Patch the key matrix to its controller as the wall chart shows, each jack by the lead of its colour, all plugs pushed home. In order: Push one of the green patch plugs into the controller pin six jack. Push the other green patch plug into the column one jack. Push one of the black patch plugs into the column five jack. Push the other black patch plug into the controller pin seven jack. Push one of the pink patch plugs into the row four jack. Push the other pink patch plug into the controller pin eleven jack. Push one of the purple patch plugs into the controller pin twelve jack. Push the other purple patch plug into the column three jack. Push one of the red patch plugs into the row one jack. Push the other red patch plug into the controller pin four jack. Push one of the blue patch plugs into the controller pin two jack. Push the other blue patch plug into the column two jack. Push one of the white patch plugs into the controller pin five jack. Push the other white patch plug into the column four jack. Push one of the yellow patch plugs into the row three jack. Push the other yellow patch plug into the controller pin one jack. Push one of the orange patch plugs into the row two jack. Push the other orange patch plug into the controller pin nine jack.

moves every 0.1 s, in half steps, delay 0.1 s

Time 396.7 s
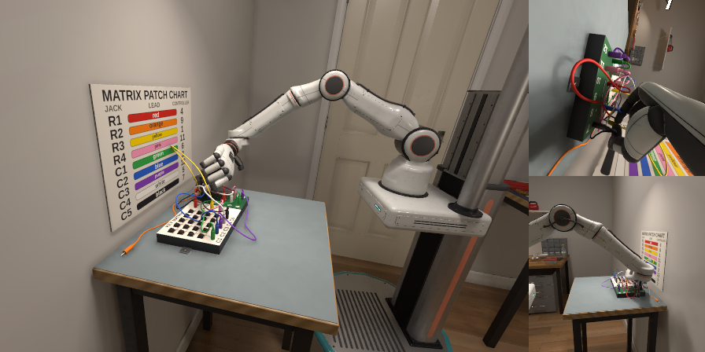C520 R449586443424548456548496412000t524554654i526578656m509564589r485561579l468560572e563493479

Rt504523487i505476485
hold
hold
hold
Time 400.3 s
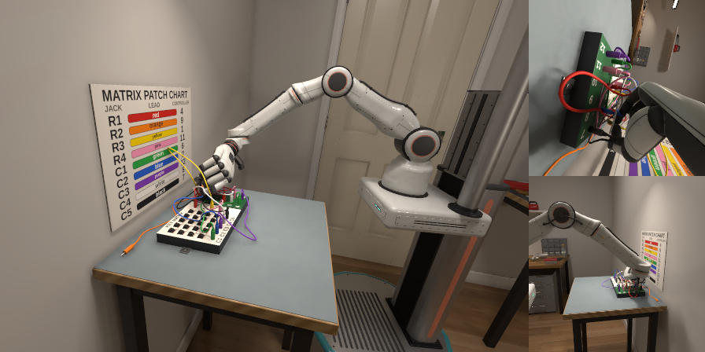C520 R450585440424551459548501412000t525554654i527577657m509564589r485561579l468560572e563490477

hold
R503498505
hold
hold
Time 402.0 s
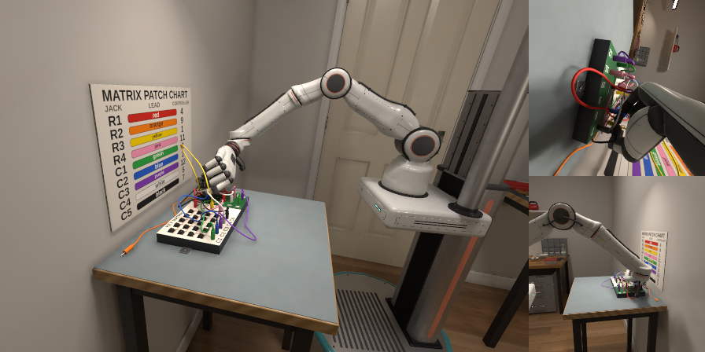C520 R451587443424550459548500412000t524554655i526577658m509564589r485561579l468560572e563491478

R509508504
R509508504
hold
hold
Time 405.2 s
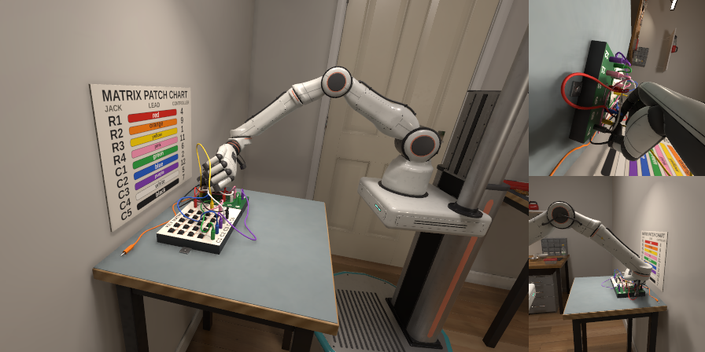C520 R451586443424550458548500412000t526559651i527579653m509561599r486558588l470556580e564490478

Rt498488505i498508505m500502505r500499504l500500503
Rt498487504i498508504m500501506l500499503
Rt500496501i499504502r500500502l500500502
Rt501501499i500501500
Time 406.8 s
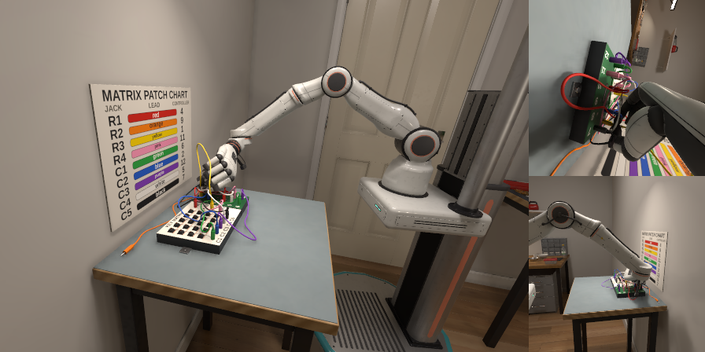C520 R451586443424550458548500412000t525556655i527575657m509562603r486557592l470556583e564490478

Rt502515492i503486491r500500496
R503502501i503485491m500500495r500500496l501501496
R503506501t502516492m500500496r500500496
R503510501i503484490m500500496r500501496l500501497
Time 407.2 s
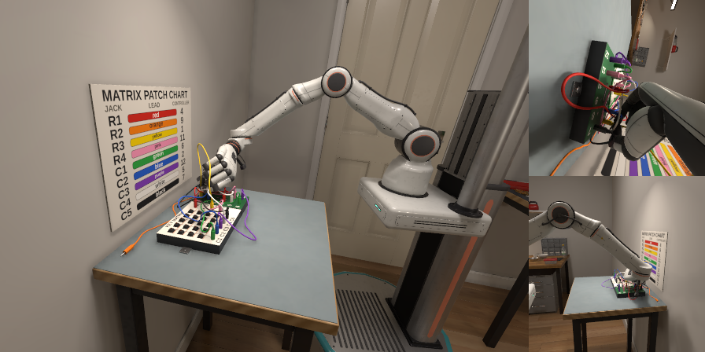C520 R451586443424550458548500412000t524557655i526575657m509562597r486557587l470557579e564490478

R504516500t503517491m500501496l500501497
R506522499i504483489r500501498
R509528500500500496500i502482488r499502498l500501498
R509532500t504518490i503481487m500500499
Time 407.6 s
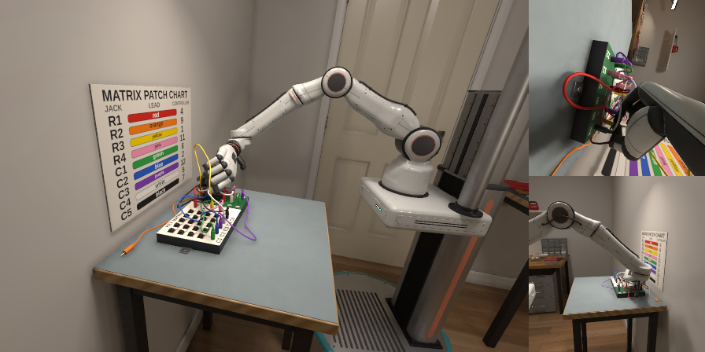C520 R452586444424550459548500412000t522557654i526576658m509563594r486558584l470558576e564490478

R508532498
R510536497t505519490i504480487m500500499r500501498
R510538497500498496500
Rt506520489i505479486m500500499l501500499
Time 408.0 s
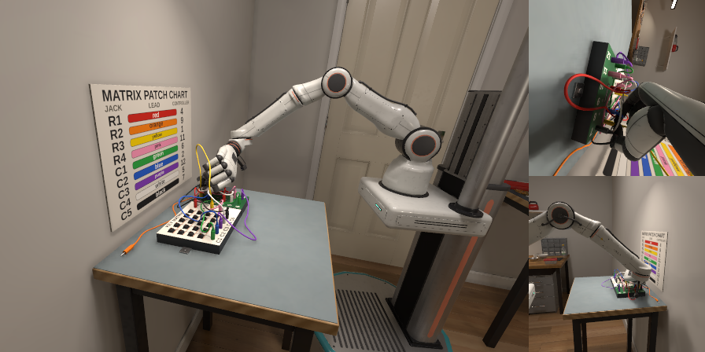C520 R452586444424550459547499412000t522557654i526576658m509563593r486560582l469558575e564491478

hold
Rt506521489i505478486m500500499
hold
R509534495t506519491i505479488
R507524496500498500500t504505506i501494503m500500503r500499503l501499502
R503510498501498502500t501482518i497521517m500500506r500499506l500499505
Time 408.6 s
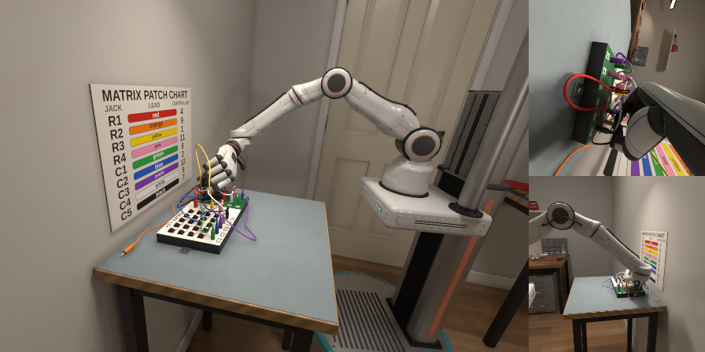C520 R452586444424550458548500412000t521558658i526576661m509563593r486559584l470558576e564491478

R499490498501500502500t501466520i496534518m499499512r500499505l500499505
R496468497t501460515i496534512l500499502
R507448505501500502500t500469505i498527504m500500507r500500503l501498504
R523446512504498495500t499491501i498518502m500500503l501498504
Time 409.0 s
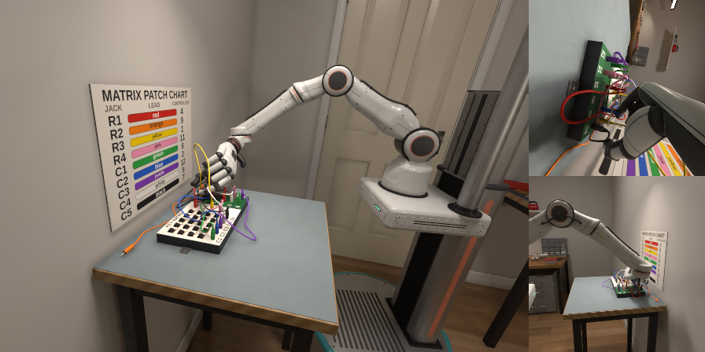C520 R452581444424550459548501412048t522518677i522613678m509562604r486558588l469556580e566487478

R537448521507500484500t499501500i499511501r500500503
R549448526512500477500t500505500i500498500r500500503l500500502
R556444531516500468500t500503500i501491499
R562442529519502464500i501491499r500499502
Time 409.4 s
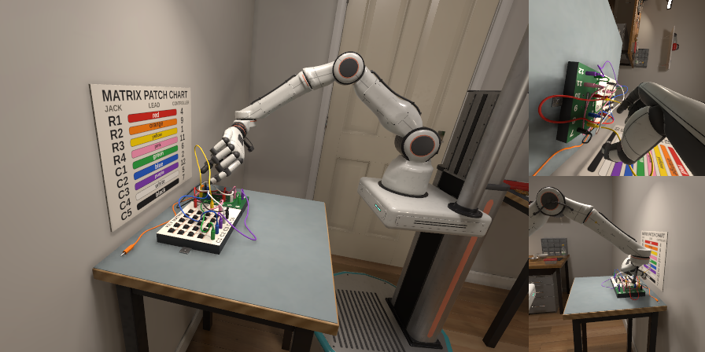C520 R463570450434566464548500412049t522519677i521618678m509562606r486558592l469555584e574476477

R568448519519508464500
R573454496514516472500i500498500r500499501
R575464467506528483500
R578474447502536492500
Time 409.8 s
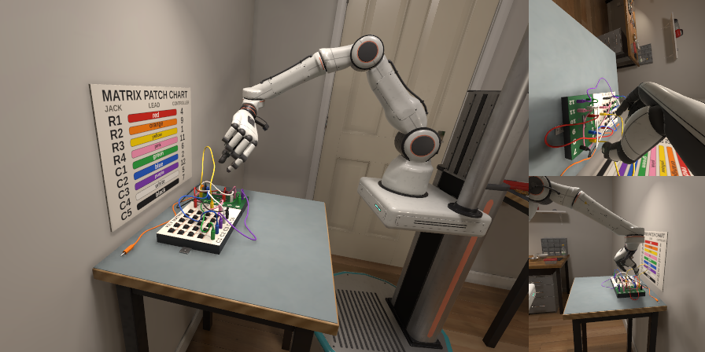C520 R480561448444581481532500405046t522520677i522613678m509562606r486557593l469555584e588462472

R580480437500540500500
R576480435499542503500
R576484435499540503500
R571492438500538504500
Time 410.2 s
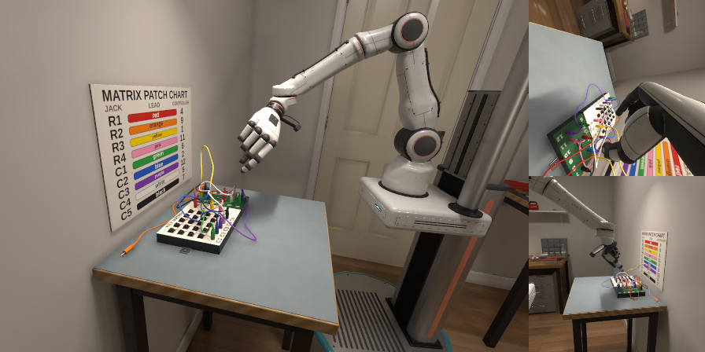C520 R496558434439580500501500400046t522520677i521613678m509562606r486557593l469555584e614448463

R554510454499528503500
R534524474499516503500
R515528489498508501500
R504522500
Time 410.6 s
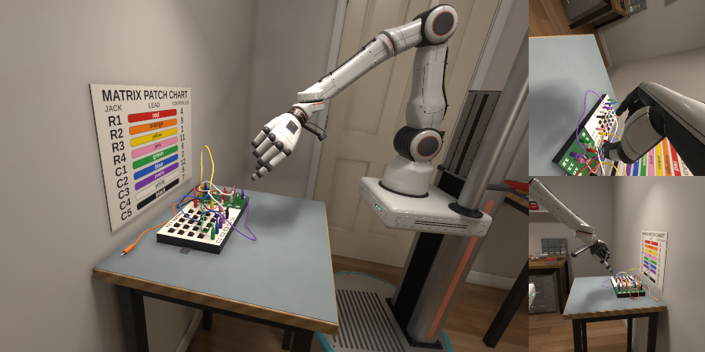C520 R502562429439579507488500401046t522520677i521613678m509562606r486557593l469555584e623446460

R501512502
R501502502500498500500
hold
hold
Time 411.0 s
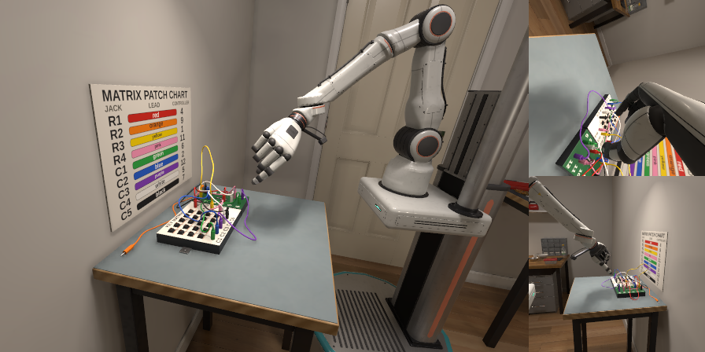C520 R502563430439579507489500401046t522520677i521613678m509562606r486557593l469555584e622446460

B500501500
B501508500
B503521500
B506535500
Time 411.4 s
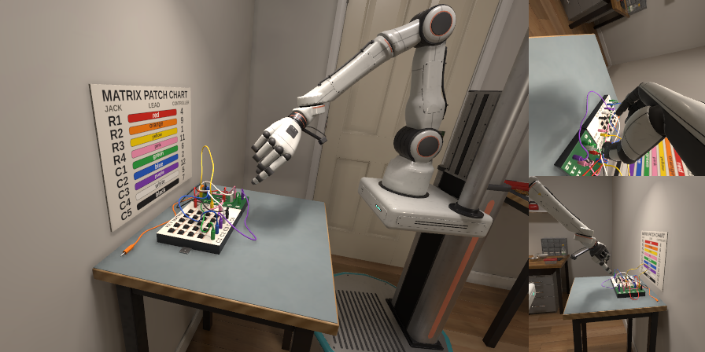C520 R501563424439579506489500401046t522520677i521613678m509562606r486557593l469555584e621446456

B508547500
B509554500
B509556500
B509555500
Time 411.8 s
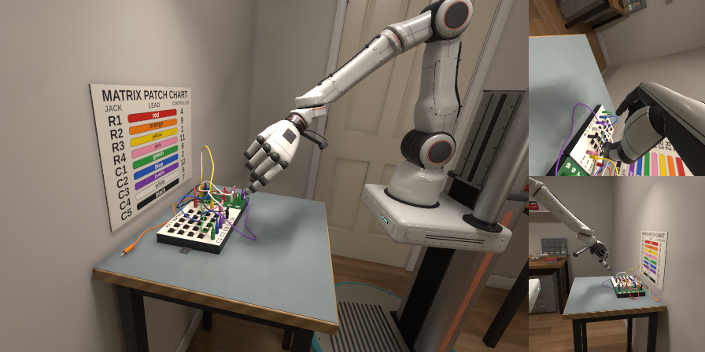C520 R497563403439579507489500401046t522520677i521613678m509562606r486557593l469555584e617446434

B509551500
B507542500
B505529500
B502514500
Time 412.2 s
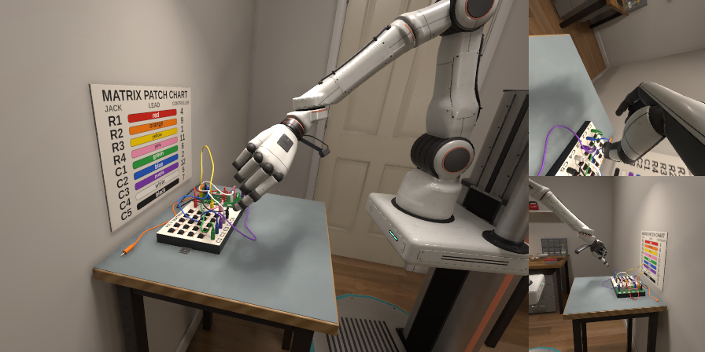C520 R493563384439579507489501401046t522520677i521613678m509562606r486557593l469555584e613446415

hold
hold
hold
hold
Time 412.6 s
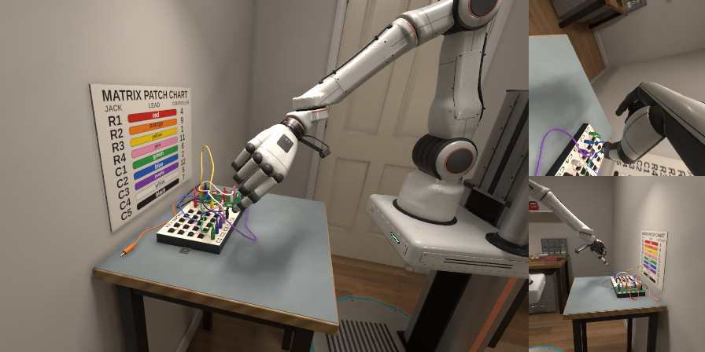C520 R493563384439579507489500401046t522520677i521613678m509562606r486557593l469555584e613446414

hold
hold
R498498501
R487500498
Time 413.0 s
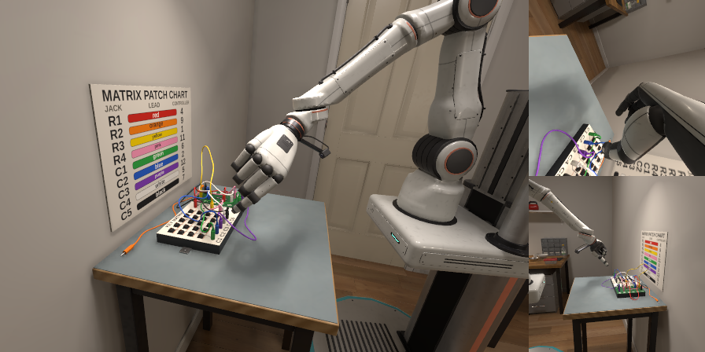C520 R493563384439579507489500401046t522520677i521613678m509562606r486557593l469555584e613446414

R471502493
R444506486
R420510480
R408514478
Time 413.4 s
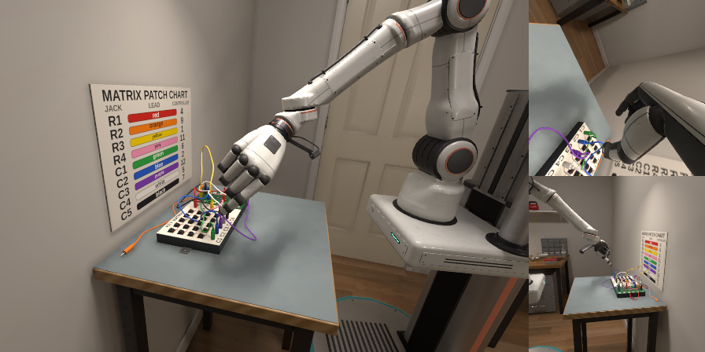C520 R478565380439579507489501401046t522520677i521613678m509562606r486557593l469555584e602449413

R404514476
R401514475
R401518475
R402520477
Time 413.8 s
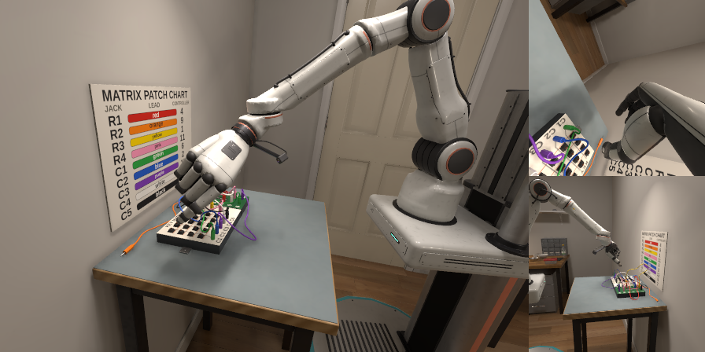C520 R459569375440580507489501401046t522520677i521613678m509562606r486557593l469555584e583458411

R402520477
R404522476
R404524476
R408528478
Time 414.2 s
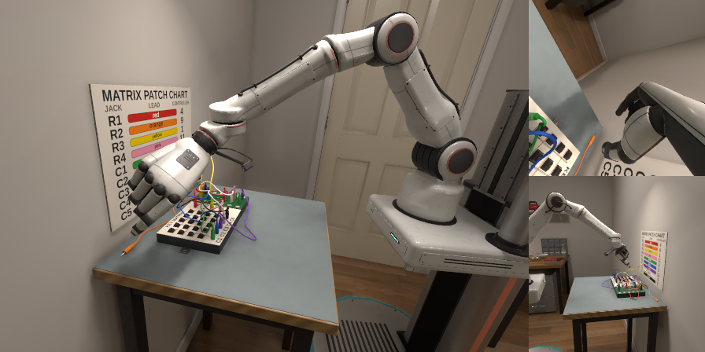C520 R437575370440580507489501401046t522520677i521613678m509562606r486557593l469555584e566473408

R419532481
R443536484
R465540490
R485532497
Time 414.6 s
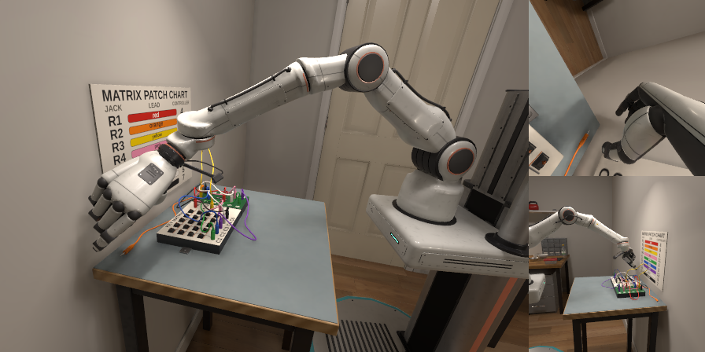C520 R423584366440580507489501401046t521520677i521613678m509562606r486557593l469555584e555487406

R497522502
hold
hold
hold
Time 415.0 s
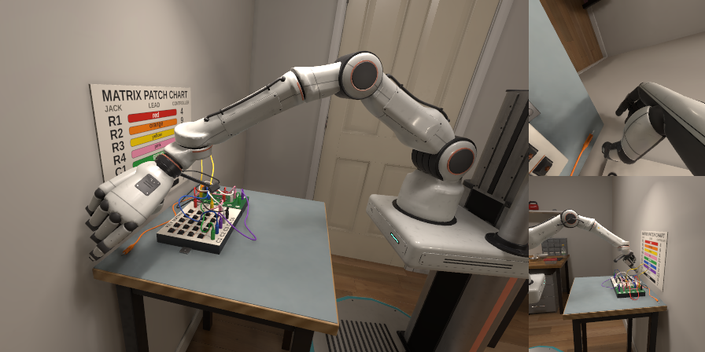C520 R423587366439579507489500401046t521520677i521613678m509562606r486557593l469555584e554489406

R503498501
R503500501
R505506504
R509514511
